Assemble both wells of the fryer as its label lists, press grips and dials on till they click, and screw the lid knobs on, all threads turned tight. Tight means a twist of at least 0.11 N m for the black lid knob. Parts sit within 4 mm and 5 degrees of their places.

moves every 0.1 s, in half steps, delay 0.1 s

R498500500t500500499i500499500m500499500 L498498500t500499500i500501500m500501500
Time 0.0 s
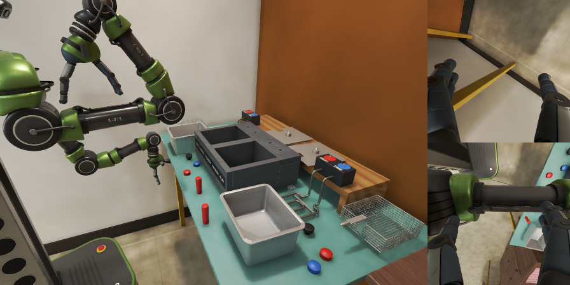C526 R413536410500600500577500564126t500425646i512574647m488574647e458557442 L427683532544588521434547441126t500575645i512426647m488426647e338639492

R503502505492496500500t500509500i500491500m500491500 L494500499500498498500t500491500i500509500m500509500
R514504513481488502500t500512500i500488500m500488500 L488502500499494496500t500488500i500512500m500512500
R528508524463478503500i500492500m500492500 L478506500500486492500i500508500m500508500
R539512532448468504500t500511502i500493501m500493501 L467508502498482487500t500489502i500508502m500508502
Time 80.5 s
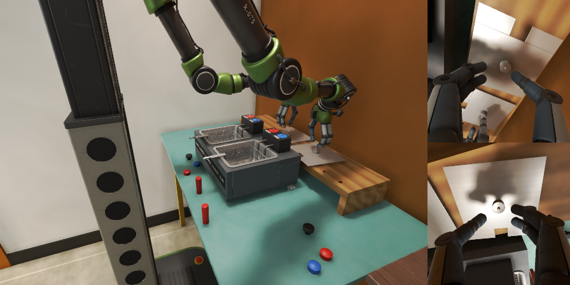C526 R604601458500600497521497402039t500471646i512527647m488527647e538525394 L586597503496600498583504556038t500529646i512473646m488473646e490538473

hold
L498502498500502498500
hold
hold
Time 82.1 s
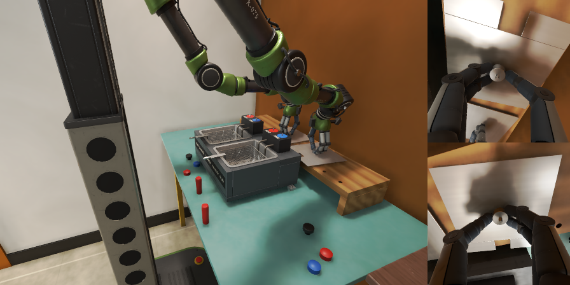C526 R605609458501600496521496402019t500482646i512517647m488519647e542521397 L590609503497600498588504548019t500519646i512482647m488483647e494536475

Ri500484493 Lt500472486i500521491m500519491
Rm500482493 Li500521491m500520491
Rt500521490 Li500522491
R494494497 Lm500521491
Lt500474486i500523490
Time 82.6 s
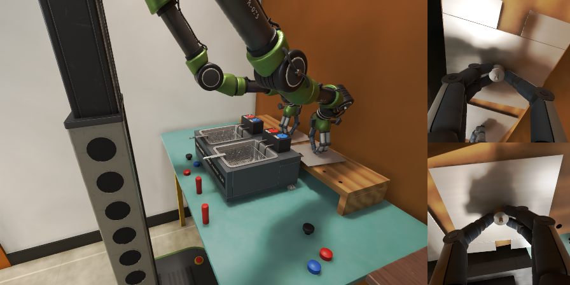C526 R605610458501600496521496402015t500485645i512516646m488518646e542521397 L590610503497600498588504548015t500515644i512483646m488484646e494536475

R494494497
Lt500473485m500522490
Li500524489m500523490
Lt500472485
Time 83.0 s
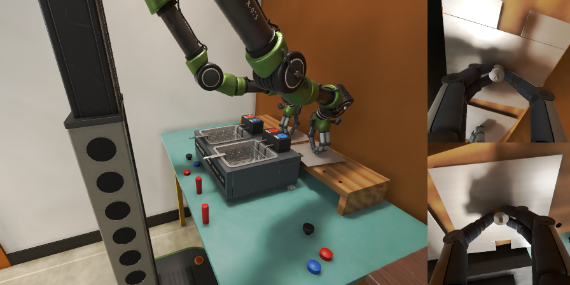C526 R605609458501600496521496402015t500485645i512516646m488518646e541522396 L590610503497600498588504548015t500515644i512483646m488484646e494536475

hold
L498482498
L494458497
R496484497 L491424496
R494462497 L484394497502498500500
R491430496500498498500 L473376495502490500500
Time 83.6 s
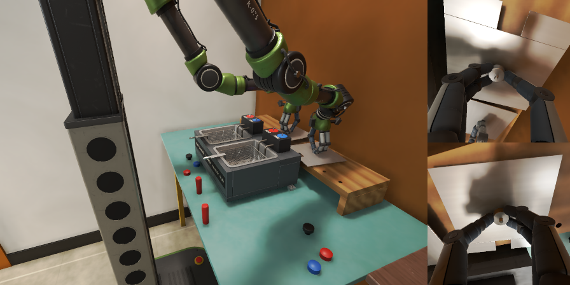C526 R605609458500600496521496402015t500485645i512516646m488518646e541522396 L590604503497600498588504548015t500515644i512483646m488484646e492536474

R486402497 L454372493502480500500
R478382498500496500500t500522490i500484493m500480492 L429388490500466500500
R466376495500494500500t500524488i500481492m500478490 L400412489500452500500
R445390491t500527486i500479491m500475489 L380438489500438500500
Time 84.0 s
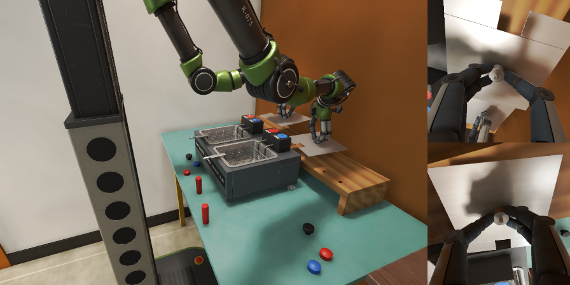C526 R603595458501600497522496403015t500485644i512516646m488518646e535528393 L583584502498600499582503557015t500515644i512483646m488484646e486539472

R421412487500494500500t500528485i500478490m500474488 L368456488500430500500
R398440482500494502500 L364466488502426500500
R381464481500494502500 L360470487502426502500
R374482479 L360472487500424502500
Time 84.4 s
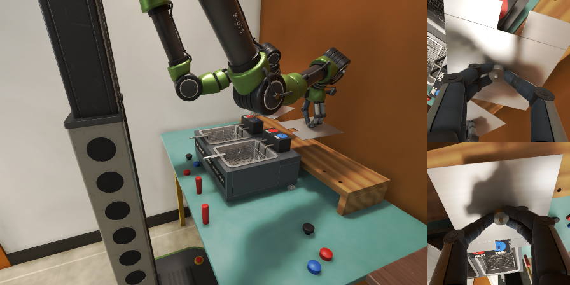C526 R591579456502600497526497403014t500485644i512515646m488518646e526534389 L562575500500600498555502583015t500515644i512483646m488484646e472544469

R370490479500496502500 L362472487500424502500
R370492479500496500500 L362482485500426502500
R370492479500494500500 L363498483500428502500
R370494479 L369526481500432502500
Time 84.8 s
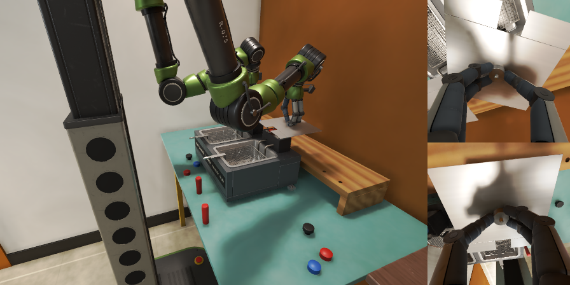C526 R570576453502600497528497404014t500485644i512515646m488518646e512542381 L539570498501600498514502599015t500515644i512483646m488484646e457547465

R370496479500494502500 L382558477500438502500
R372510479 L399582474500442502500
R378530478500494502500 L416594473500444502500t500473486i500525489m500524489
R390550477 L435586479500450502500
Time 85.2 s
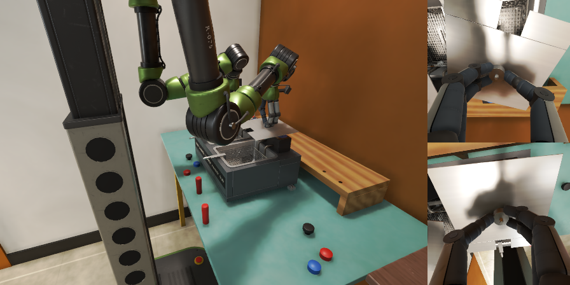C526 R550576450502600497531496405014t500485644i512515646m488518646e498546372 L520576495501600497480503598015t500515644i512483646m488484646e440546462

R405566477500496502500 L458568486498460502500
R424568481500496500500 L477542491500472500500
R448562486 L491520494
R469542490 L494506497
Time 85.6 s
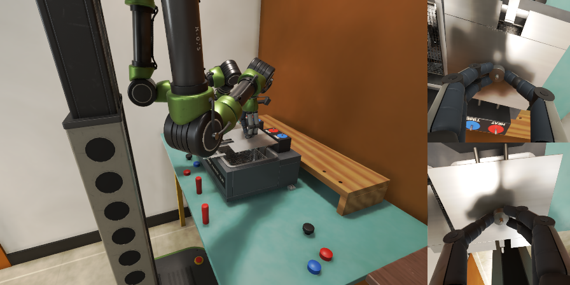C526 R530586446502600496534496406014t500485644i512515646m488518646e489547361 L509591492502600497452503588015t500515644i512483646m488484646e433545460

R485522495
hold
hold
hold
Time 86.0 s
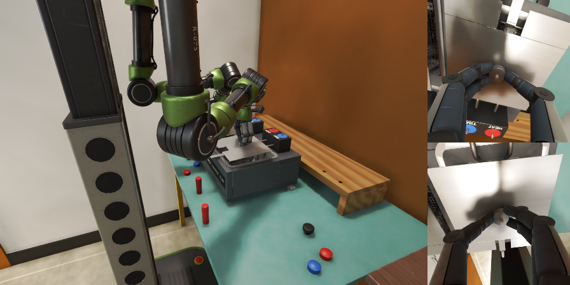C526 R526592445502600496534496406014t500485644i512515646m488518646e487547357 L509592492502600498450503586015t500515644i512483646m488484646e433545460

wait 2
R500498500 L498498498
R500500500
L498500498
hold
L498498498
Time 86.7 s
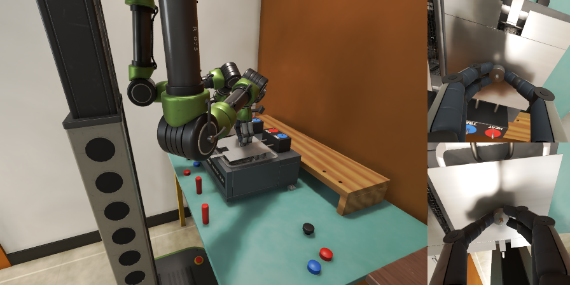C526 R526592445502600497534496406014t500485644i512515646m488518646e487547357 L509592492502600498450503586015t500515644i512483646m488484646e433545460

hold
hold
R500508502495500503500 L498508502496500499500
R501518504491500504500 L498518502492500498500
R501526504491500504500 L498528502
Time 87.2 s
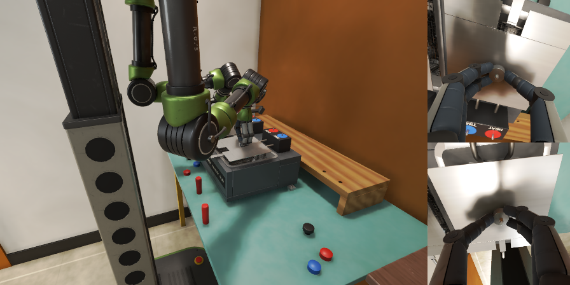C526 R526593445501600496534496406014t500485644i512515646m488518646e487547358 L509593492502600497450503586015t500515644i512483646m488484646e433545460

R500528502t500527486m500473487 L498528502
R498526500 L498526500
R496522497 L498520500500500500500
R496514497 L498512498
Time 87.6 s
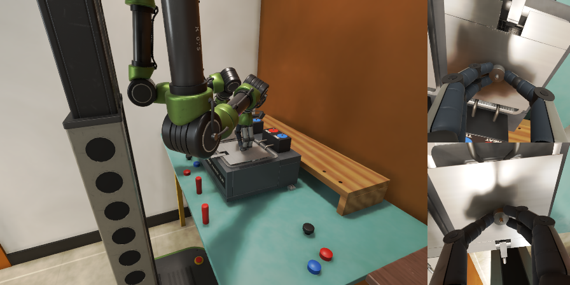C526 R527598446499600492535493406014t500485644i512515646m488518646e488547360 L509599493502600494450506586015t500515644i512483646m488484646e433545459

R498508498t500521490i500483493m500479491 L498506498t500480491i500520492m500519492
Rt500507497i500494498m500493497 L498500498t500493498i500507498m500507498
R500498500t500499500i500501500m500501500 L498496500t500501500i500499500m500499500
R498496500t500498500i500502500m500502500 L498496500t500502500i500498500m500498500
R498496500t500497500i500503500m500503500 L498496500t500503500i500497500m500497500
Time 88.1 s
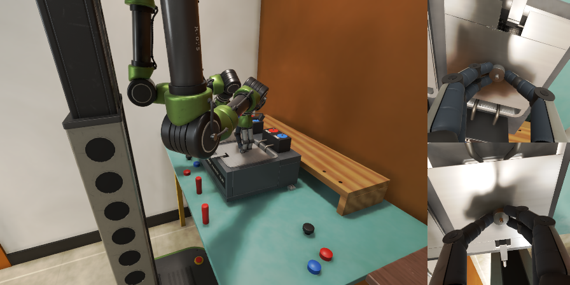C526 R527600446499600492535493406017t500484645i512517646m488519647e488547360 L509600492502600494450506586017t500517645i512482647m488483646e433545459

Rt500496500i500504500m500503500 Lt500503500i500496500m500496500
Rt500493500i500506500m500505500 Lt500507500i500494500m500494500
R498498498m500503500 Li500496500m500496500
Rt500496501
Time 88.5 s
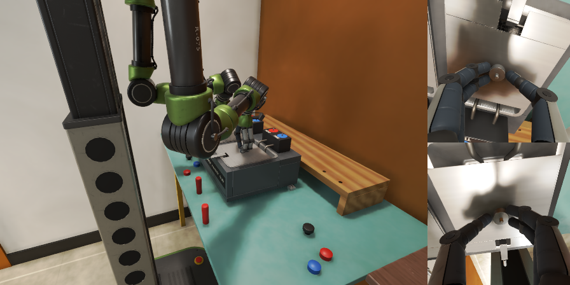C526 R527600446499600492535493406026t500479645i512521646m488523647e488547360 L509599492502600494450506586026t500521645i512478647m488478647e433545459

Lm500499500
R498496498 L498496498
R500480498 L500482498
R504462493500502500500t500496500i500504500m500504500 L503466494500502498500t500505501i500496500m500495500
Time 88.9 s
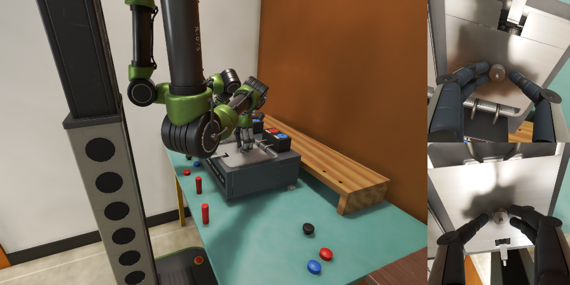C526 R527599446499600492535493406032t500475646i512524646m488525647e488547360 L509599492502600494450506586032t500525645i512476647m488476647e433545459

R516452481500506500500t500495500i500505500m500505500 L517460487504504493500i500495500
R532452463500510498500t500495500 L531462478505508485500
R552456445500514498500 L550468465509510475500t500502500m500498500
R569458430500516498500 L559472457512514470500
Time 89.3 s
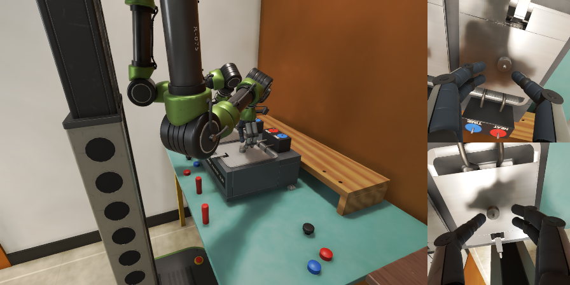C526 R530592442500600492531493405041t500470646i512528646m488529647e488547359 L513593490507600496453507588041t500530646i512471647m488471647e433545460

R577466421500518498500 L557474458512512470500
R577476419500518498500 L545476466509510475500
R564486431500516498500 L527482479505506485500
R551490447500512500500 L512490490502504492500
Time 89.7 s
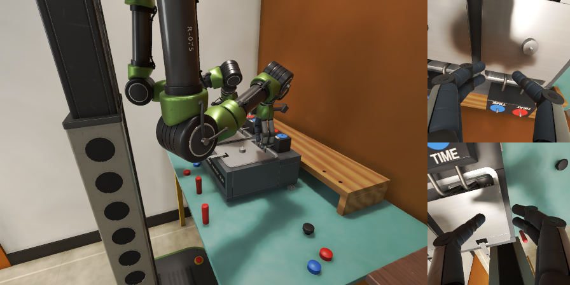C526 R543586429499600493521494402043t500469646i512529646m488530647e486547358 L522589484523597501460508591043t500531646i512471647m488471647e431545463

R529494469
R513496486498504500500
hold
hold
